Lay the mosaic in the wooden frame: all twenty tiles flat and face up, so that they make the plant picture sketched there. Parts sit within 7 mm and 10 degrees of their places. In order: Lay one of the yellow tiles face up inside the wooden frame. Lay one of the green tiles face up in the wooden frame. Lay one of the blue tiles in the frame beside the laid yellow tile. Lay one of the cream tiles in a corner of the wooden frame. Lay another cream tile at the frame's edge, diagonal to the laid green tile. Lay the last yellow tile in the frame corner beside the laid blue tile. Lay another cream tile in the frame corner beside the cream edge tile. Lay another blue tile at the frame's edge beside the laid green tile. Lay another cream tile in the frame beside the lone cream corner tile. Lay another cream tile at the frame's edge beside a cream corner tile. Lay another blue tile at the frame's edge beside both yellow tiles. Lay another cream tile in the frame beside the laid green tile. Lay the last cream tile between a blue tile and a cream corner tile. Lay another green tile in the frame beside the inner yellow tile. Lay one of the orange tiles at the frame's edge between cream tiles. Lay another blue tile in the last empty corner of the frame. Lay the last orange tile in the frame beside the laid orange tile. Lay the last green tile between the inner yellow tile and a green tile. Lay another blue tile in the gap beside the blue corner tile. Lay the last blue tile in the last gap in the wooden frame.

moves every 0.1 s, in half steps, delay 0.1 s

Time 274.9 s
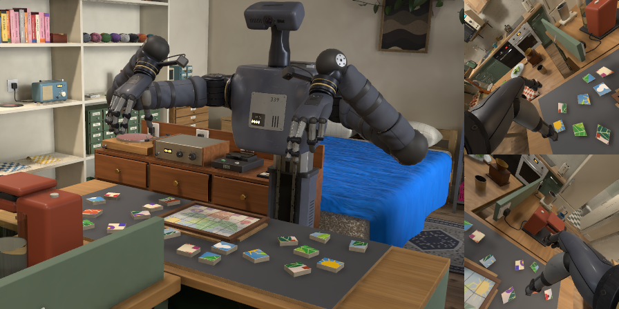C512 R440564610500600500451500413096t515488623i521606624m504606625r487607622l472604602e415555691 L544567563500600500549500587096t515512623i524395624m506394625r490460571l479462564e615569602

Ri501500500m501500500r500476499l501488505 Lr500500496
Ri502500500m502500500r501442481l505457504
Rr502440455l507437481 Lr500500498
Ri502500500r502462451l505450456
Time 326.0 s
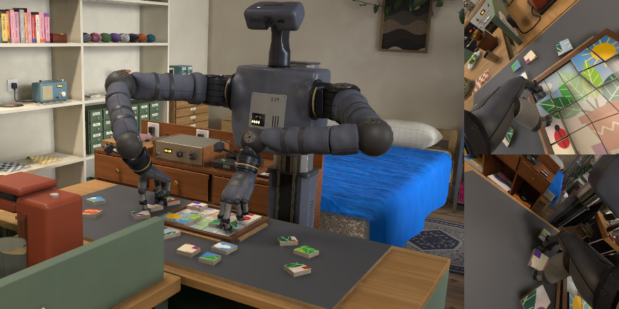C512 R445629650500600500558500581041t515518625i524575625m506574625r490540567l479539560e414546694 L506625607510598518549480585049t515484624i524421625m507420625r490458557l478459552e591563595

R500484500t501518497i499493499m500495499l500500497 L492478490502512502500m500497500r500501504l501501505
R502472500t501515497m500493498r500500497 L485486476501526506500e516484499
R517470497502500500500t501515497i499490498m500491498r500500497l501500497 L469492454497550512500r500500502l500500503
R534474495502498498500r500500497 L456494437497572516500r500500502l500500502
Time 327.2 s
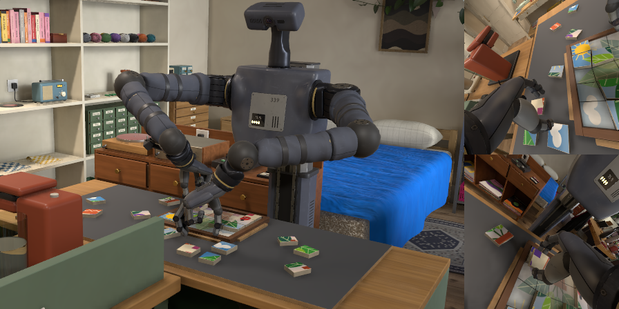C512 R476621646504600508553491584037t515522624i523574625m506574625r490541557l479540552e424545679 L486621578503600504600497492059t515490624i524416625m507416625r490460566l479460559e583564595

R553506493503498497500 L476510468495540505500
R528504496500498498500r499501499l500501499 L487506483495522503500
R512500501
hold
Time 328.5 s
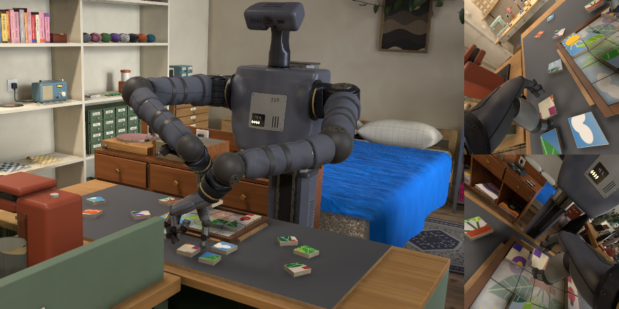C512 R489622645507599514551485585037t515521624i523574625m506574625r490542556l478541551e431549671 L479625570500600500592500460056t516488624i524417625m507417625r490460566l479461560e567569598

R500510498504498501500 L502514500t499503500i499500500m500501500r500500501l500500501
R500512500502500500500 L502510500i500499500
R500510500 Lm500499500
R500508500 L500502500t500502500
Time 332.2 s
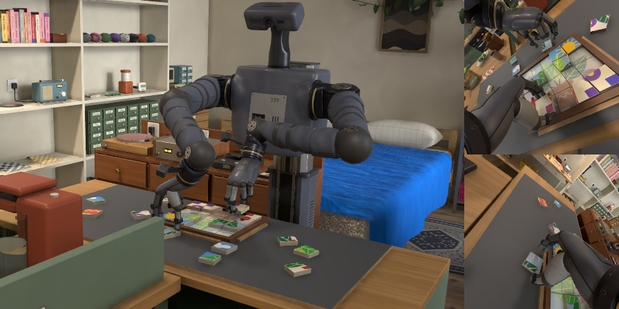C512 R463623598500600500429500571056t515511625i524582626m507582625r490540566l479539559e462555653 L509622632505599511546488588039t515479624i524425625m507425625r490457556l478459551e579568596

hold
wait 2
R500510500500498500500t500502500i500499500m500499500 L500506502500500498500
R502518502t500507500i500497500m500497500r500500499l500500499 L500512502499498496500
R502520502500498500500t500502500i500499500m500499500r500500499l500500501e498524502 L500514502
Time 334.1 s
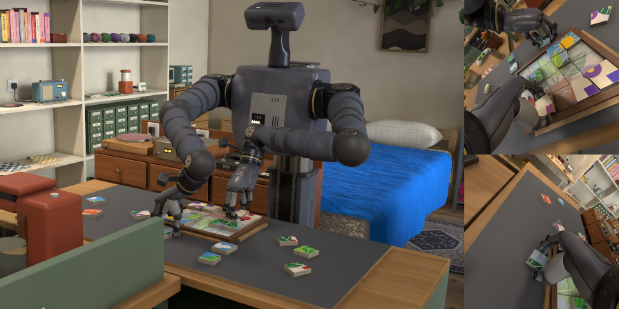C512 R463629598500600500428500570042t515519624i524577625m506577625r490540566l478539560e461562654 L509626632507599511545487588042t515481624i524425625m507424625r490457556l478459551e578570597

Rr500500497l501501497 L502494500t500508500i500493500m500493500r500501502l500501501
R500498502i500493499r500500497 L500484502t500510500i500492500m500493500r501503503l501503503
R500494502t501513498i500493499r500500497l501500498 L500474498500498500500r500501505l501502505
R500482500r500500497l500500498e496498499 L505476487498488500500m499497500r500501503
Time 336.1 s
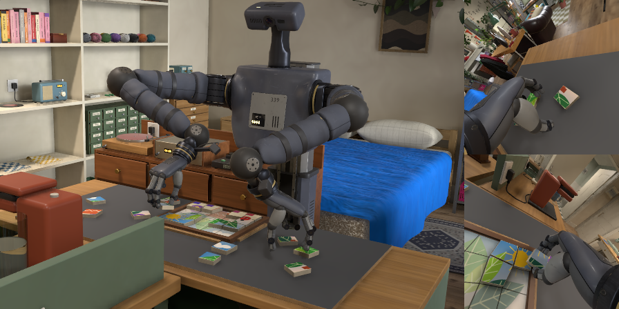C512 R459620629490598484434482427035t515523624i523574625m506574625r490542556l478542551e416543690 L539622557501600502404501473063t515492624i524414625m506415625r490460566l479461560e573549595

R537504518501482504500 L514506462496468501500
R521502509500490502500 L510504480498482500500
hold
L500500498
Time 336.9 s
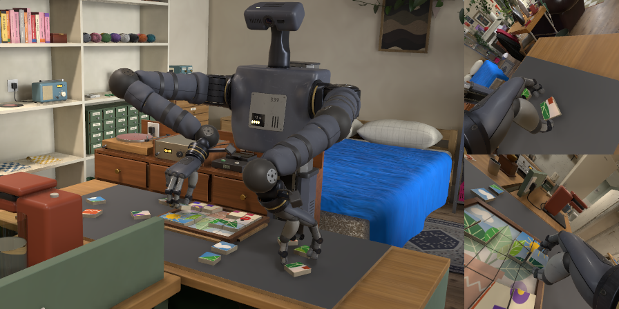C512 R468621633489598483448479417035t515523624i523574625m506574625r490542556l478542551e418544686 L543623548500600500415500447063t515492624i524414625m506415625r490460566l479461560e565556597

hold
R502506500 L500508498t500497500i500502500m500501500
R504512501500500502500 L500516498t500492500i499504500m500504500r500500498l500500498
R504514501 L498520498t500497500i500502500m500501500r500500499l500500499
R502512500 L500518498t500492500i500505500m500505500r500500498l500499499
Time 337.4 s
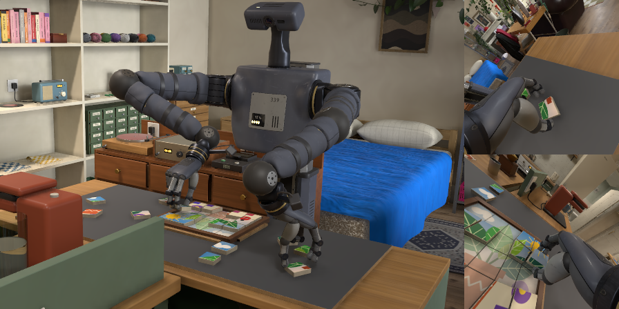C512 R469623633488598482448479417035t515523624i523574625m506574625r490542556l478542551e419545685 L543625548500600500415501447059t515489624i524416625m506416625r490460566l479461559e564557597

R500510502 L500516500t500502500i500499500m501500500r500500501l500500501
R500506502 L500510500t500503500i500499500
L500504500m500498500
L500502500
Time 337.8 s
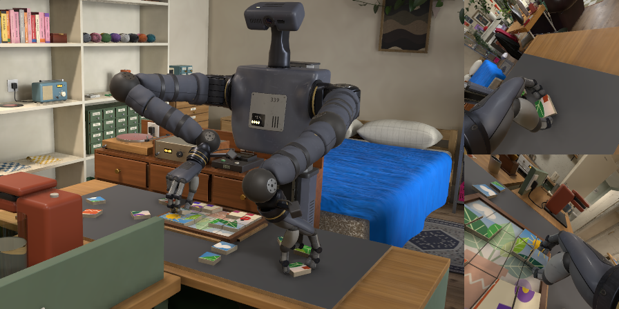C512 R469625633488598482448479417035t515523624i523574625m506574625r490542556l478542551e419546685 L543629547500600500415500447055t515487624i524417625m507418625r490460566l478461559e562560598

R500500500
hold
R500500500
hold
Rt500510498i500494499m500495499r500501500 Lt500495500i500504500m500504500
R500502500t500503500i500498500m500498500 L500500502t500489500i500512500m500512500
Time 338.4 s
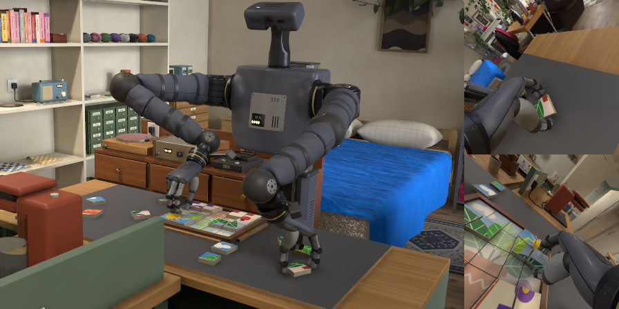C512 R469625633488598482448479417035t515523624i523574625m506574625r490542556l478542551e419547685 L543629547500600500415500447058t515489624i524417625m506417625r490460566l478461559e562560598

Rt500499500i500501500m500501500r500499500 L499500504t500495500i500502500m500502500
Rt500498500i500502500m500502500r500499500 Lt501489499i500504500m500504499r500500498l501499498
Rt500497500i500504500m500504500 Lt501484497i499506499m500505498r500500497
R502498500t500496500i500505500m500504500 Lt501484497i499508499m500508498l501499497
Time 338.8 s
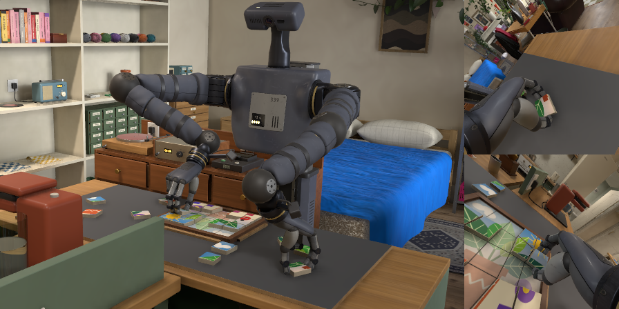C512 R469625633488598482448479417039t515521624i524575625m506575625r490542556l478542551e419547685 L543629548500600500415500447045t515482624i524422626m506422625r490460566l478461559e563560598

R502494500t500487500i500511500m500511500r500500503l500499503 L500498500i499509498m500508498r500500497
R500484500i500508500m500508500r500499504 Lm500509498r500500497l500500498
R498474500500502500500m500506500r500499507l501498506 L500494500r500500497l500500498
R496478501500510500500l500499503 L500482500t501485497m500507499r500500497l500500498
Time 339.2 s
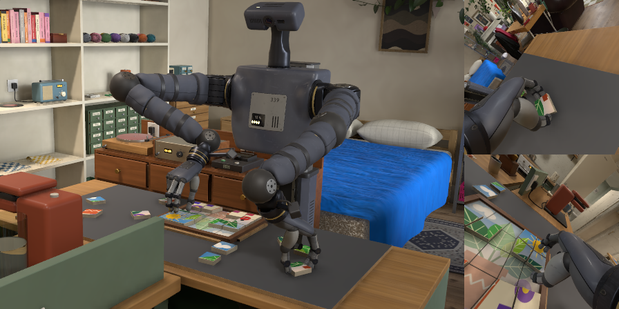C512 R469624633488598482448479417059t515511624i524585625m506585625r490541559l478541553e419546685 L543629548500600500415500447042t515480624i523424625m506424625r490460562l479460556e562560598

R496488501499522496500r500499504 L500472502500502502500
R490492500496544491500r500500502l500500502 L496470507500512500500i500507499r500499497l500499498
R482494500495564487500r500500502 L492472517500528498500
R480496500497570487500r500500502e522514472 L483478531498548498500e543450491
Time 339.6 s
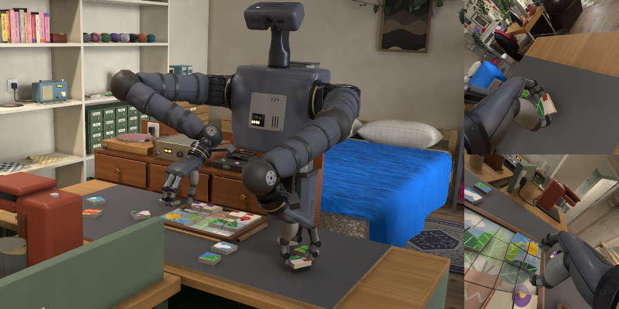C512 R467620633488598483433480429063t515508624i524586625m506586625r490540564l478540556e420546683 L542624548500600500413500451042t515481624i524424625m506424625r490460559l479460554e566556596

R482498500497570487500l501500502e530482464 L476484544498566498500t500485497i499508499r500499499l500499498e544446495
R482498500496572489500e537458463 L475488552501580496500e538452496
R480498500496576489500e536454467 L471492559501590494500e531456500
R480498498497578487500e532460474 L466496562501596494500t501485497r499499499e528462502
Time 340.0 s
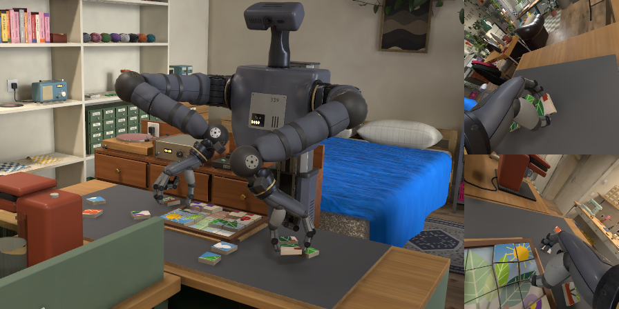C512 R464620633490598486406486468063t515508624i524586625m506586625r490540566l479540559e426544676 L538620555502600499401501488042t515480624i524424625m507424625r490459557l478459552e575545595

R478500499497580487500e517482485 L466498562503596495500e522466503
R478500499497580487500e512490490 L466500564505596495500e520466504
R478500499499580487500l500499500e505496495 L466500564504596493500e515470505
R478498499498580489500e496510501 L468500563504596493500e520474504
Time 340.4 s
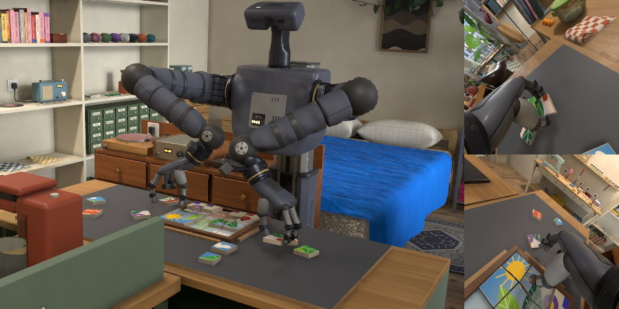C512 R458620633492599488407497536063t515508624i524586625m506586625r490540566l479540559e431538672 L531620570505600498424505565042t515480624i524424625m507424625r490458556l478458551e580537596

R479500502498580489500e491522504 L468500563506596493500
R477502501500580490500e492506507 L466500562508596493500e537500500
R478500499500580490500e492498509 L466500562508594493500
R480498498500580492500e487508512 L469500561508594493500
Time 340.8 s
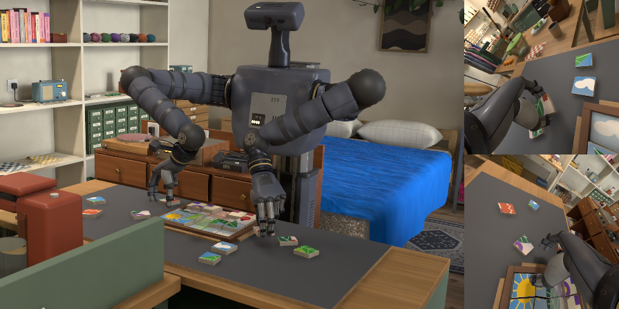C512 R453620633494600492445503584063t515508624i524586625m506586625r490540566l479539559e430540673 L523620584508600496489505599042t515480624i524424625m507424625r490458556l478458551e585533596

R480500500500580492500e480518518 L469500561508596491500e543510501
R477500501500580492500 L466498562508596491500
R478500499499580494500 L467500560510596492500
R478502499501580494500 L469500561512596492500e522498505
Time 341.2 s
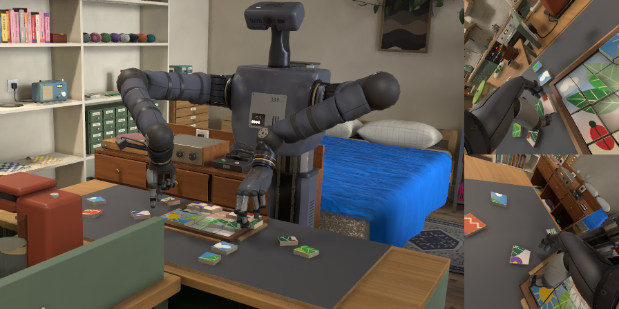C512 R449620633496600495505505600063t515508624i524586625m506586625r490540566l479539559e426543677 L516620598512599494559498581042t515480624i524424625m507424625r490458556l478458551e593534596

R478504499501582494500 L469502561512596492500e505494503
R477504501501576494500 L469502557512590492500
R479506502501570496500 L471502551512582492500
R482508500501564496500 L472504547510576492500
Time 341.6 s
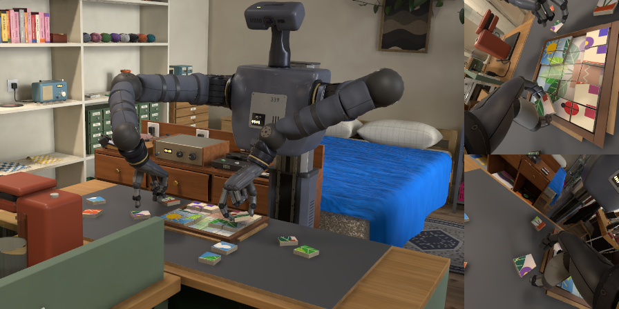C512 R444620633498600498562503579063t515508624i524586625m506586625r490540566l479539559e420547684 L510620611514599493597488521042t515480624i524424625m507424625r490458556l478458551e594531597

R484510501501560496500 L472504543510570492500e455498499
R485512501502554498500 L476504538510564492500e467534491
R490510500502538498500 L484504529507546495500t502485497m499508498r500499499
R496506499500522500500 L492504517505528497500
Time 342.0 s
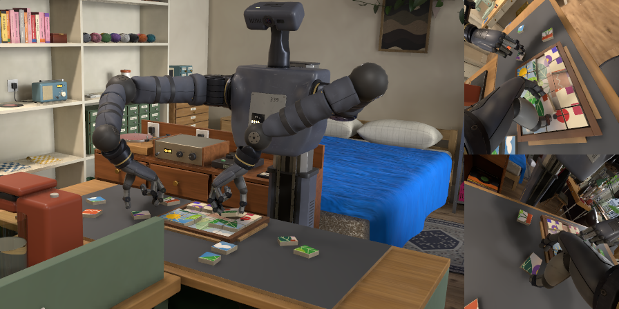C512 R441622633500600499588500547063t515508624i524586625m506586625r490540566l479539559e414550692 L504621620516598492595482473042t515480624i524424625m507424625r490458556l478458551e585530597

R498502500500510500500 L498502508502514498500
hold
hold
hold
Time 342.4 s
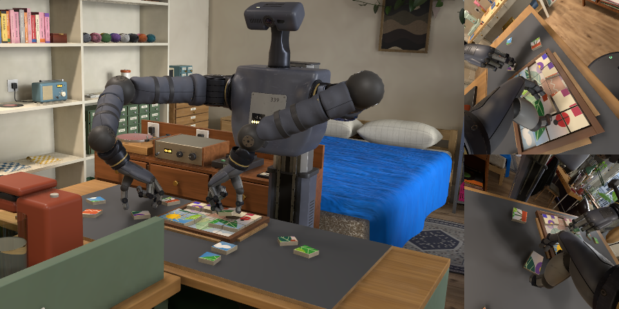C512 R440623633500600500595500532063t515508624i524586625m506586625r490540566l479539559e413550694 L503621624516598492587482455042t516480624i524424625m506424625r490457556l478458551e583534596

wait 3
R502508500t500504500i500498500m500499500 L502504500500502502500
R502518498t501508500i500496500m500496499r500500498l500501499 L502510500500506502500
R500520498t500503500i500498500m500499500r499500500l500501500 L502514500
R500518498t500499500m500499500r500500501l500500501 L500512500502502500500
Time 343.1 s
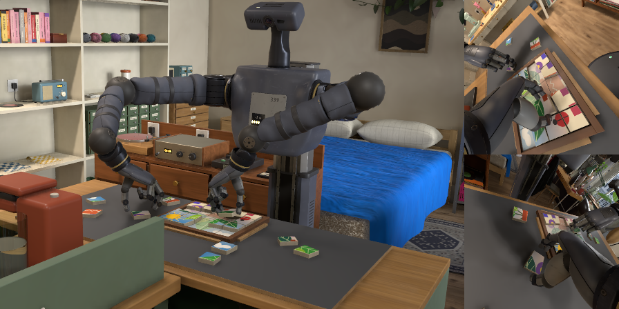C512 R440625633500600500594500533058t515511624i524584625m506585625r490540566l479539559e414551694 L503623624515598491586482453042t516480624i524424625m506424625r490457556l478458551e583535596

R500514500i500501500r500500501 L500510500
R500510500 L500506500
R500506500
hold
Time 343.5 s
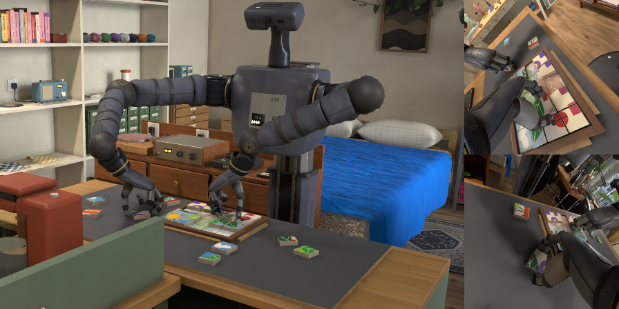C512 R440629632500600500595500533058t515510624i524584625m506584625r490540566l478539560e414553693 L503625623515599492586483452042t516480624i524424625m506424625r490457556l478458551e583537595

hold
hold
R500500502t500509500i500491500m500492500 L500502500t500492499i500504500m500504499
Rt500503500i500499500m500499500 Lt501500500i500501500m500501500
R500500502t500508500i500497500m500497500r500500498l501500499 L500502502t500502500i500499500m500499500
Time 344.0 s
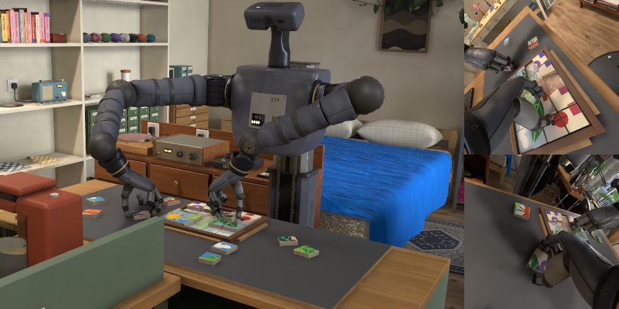C512 R440629632500600500595500533051t515514624i524580625m506580625r490540566l478539560e414553693 L503625623515599492586483452042t516481624i524424625m506424625r490457556l478458551e583537595

Rt500504500i500495500m500495500r500500499l501500500 Lt500502500i500497500m500497500
Ri500495500m500495500 L500498500t500503500i500496500m500496500
Rt500499500i500499500m500495500r500500501 L500492500t500505500i500495500m500495500r500501502l500501501
R502498500t500505500i500499500m500499500 L500482500t499505500i500497500m500497500r500503503l501503503
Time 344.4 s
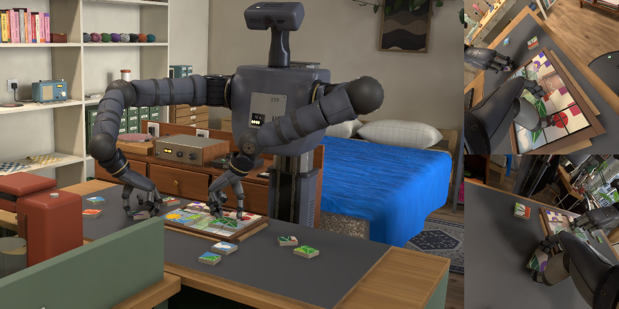C512 R440629633500600500594500533046t515516624i524577625m506578626r490540565l479539560e414553693 L503625624515599492586483452049t516484624i524420625m506421625r490457556l478458551e583537595

R500494500t501511499i499496500m500497499r500501498l500500498 L502476498500502500500r500502506l500501504
R500482500t501518497i499492499m500494498r500500497 L508480493500506502500r500501504l500501503
R502472500t501516497l501500497 L517488487502510502500l500499504
R508470502500488502500t501516497i500490498m500491498r500500497l501500497 L534492475506520501500r500500502l501501504
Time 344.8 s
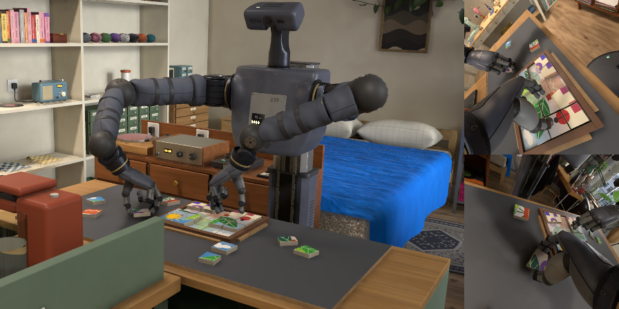C512 R440626633500600500594500533044t515519624i523577626m506578625r490540564l479539558e414552694 L504621623514599491585484449055t515488624i524418625m506418625r490460561l478460555e585536596

R516472503500472502500r500500497 L547494461508530502500r500500502l501501504e555530500
R531478507502446502500r500500497l500500498 L555496452507534504500r500500502e559530502
R543482509503422503500r500500497l500500498 L558498451507536504500r500500502e556532504
R549488508505410503500 L557500453507536504500r500500502e542528505
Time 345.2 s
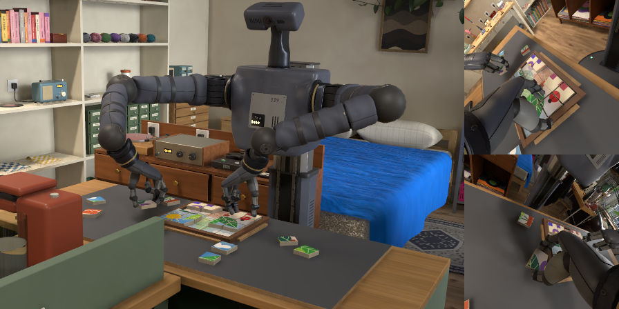C512 R445621634499600500580501560043t515518624i524576625m506577625r490540561l479539555e416549690 L514620614510599494572488431055t515488624i524418625m506418625r490460564l479461559e597542596

R551494511505406503500i499492499r500501497l500501498 L557500453505536503500r500500502e538524506
R550498513507406504500 L555502452505536505500e529518506
R548498512508406502500 L555504452505536505500
R551500511508404500500t501517497m500492498r499501499l500501499e551474452 L555506452505536503500
